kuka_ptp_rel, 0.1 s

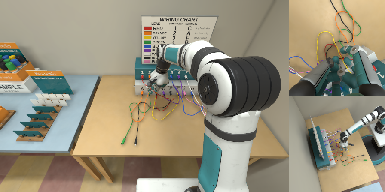R joints -10 19 95 7 63 8, 601 118 1019, 5 11 -99, 100 -3 4, 27, tips 0 25 105, 27 -9 147, 17 23 147, 4 -11 125, 23 9 79. Torso joints 608. Base. Head 0 45. Camera 24 187 1557, 71 0 -71, 0 -100 0

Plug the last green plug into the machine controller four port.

PTP_REL {A1 -1.78, A2 0.44, A3 -0.42, A4 -0.47, A5 0.37, A6 -3.57}
GRIP(35.3)
